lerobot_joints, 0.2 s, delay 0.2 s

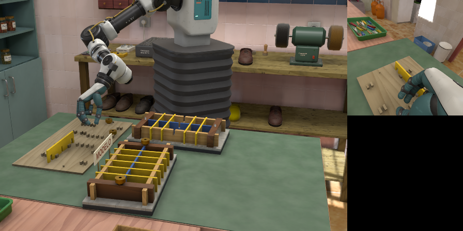R joints -19 60 101 12 -70 129, 379 -602 110, 44 -3 -90, -11 -99 -2, 12, tips 15 33 124, 23 60 125, 6 60 125, -10 40 66, -21 39 60. Torso joints 441. Base. Camera 1788 -937 640, -86 39 -34, 42 91 0
{"j1.pos": -19.3, "j2.pos": 59.9, "j3.pos": 100.6, "j4.pos": 12.0, "j5.pos": -69.7, "j6.pos": 128.6, "grip.pos": 13, "thumb_x.pos": 14.7, "thumb_y.pos": 32.9, "thumb_z.pos": 123.9, "index_x.pos": 23.3, "index_y.pos": 60.3, "index_z.pos": 125.2, "middle_x.pos": 6.3, "middle_y.pos": 60.4, "middle_z.pos": 125.4, "ring_x.pos": -9.8, "ring_y.pos": 40.2, "ring_z.pos": 65.9, "little_x.pos": -21.3, "little_y.pos": 39.1, "little_z.pos": 59.9, "t1.pos": 441.5, "forward.pos": 0.0, "left.pos": 0.0, "turn_left.pos": 0.0}

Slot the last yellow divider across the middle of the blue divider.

{"j1.pos": -8.1, "j2.pos": 53.4, "j3.pos": 90.0, "j4.pos": 8.8, "j5.pos": -80.2, "j6.pos": 131.1, "grip.pos": 13, "thumb_x.pos": 14.7, "thumb_y.pos": 32.4, "thumb_z.pos": 124.2, "index_x.pos": 23.3, "index_y.pos": 60.5, "index_z.pos": 125.3, "middle_x.pos": 6.3, "middle_y.pos": 60.6, "middle_z.pos": 125.5, "ring_x.pos": -10.3, "ring_y.pos": 39.7, "ring_z.pos": 65.3, "little_x.pos": -21.0, "little_y.pos": 39.1, "little_z.pos": 60.0, "t1.pos": 441.5, "forward.pos": 0.1, "left.pos": -0.1, "turn_left.pos": 0.0}
